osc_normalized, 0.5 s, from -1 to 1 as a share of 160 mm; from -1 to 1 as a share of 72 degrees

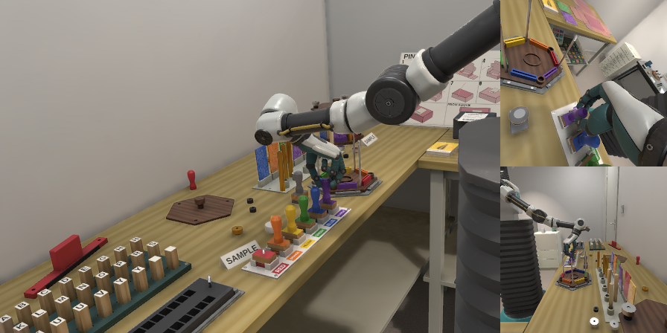R 458 -429 84, 0 0 -100, -90 -44 0, 14, tips 15 31 124, 25 59 125, 7 61 125, -11 43 56, -22 41 51. Base. Camera 146 743 546, 38 -87 -32, -92 -37 -10

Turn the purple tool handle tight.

[0.008, -0.003, 0.032, -0.002, -0.004, 0.166, 0.67, -0.023, -0.165, 0.057, 0.016, 0.088, 0.029, 0.007, 0.085, 0.030, 0.000, 0.000, 0.000, 0.000, 0.000, 0.000, 0.000, 0.000, 0.000]
